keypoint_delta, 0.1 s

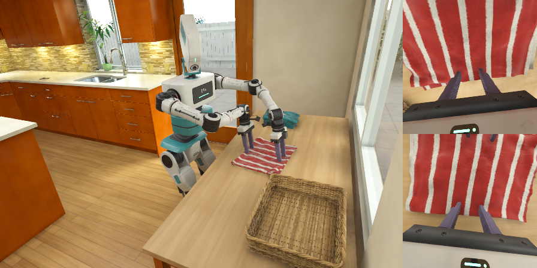R 244 759 1364, 14 98 -11, -61 0 -79, 55. L 407 758 1239, 14 98 -11, 61 0 79, 55. Base. Camera 1558, -3 42 91, 100 8 0

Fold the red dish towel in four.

R500501500 L500502500 B500500500
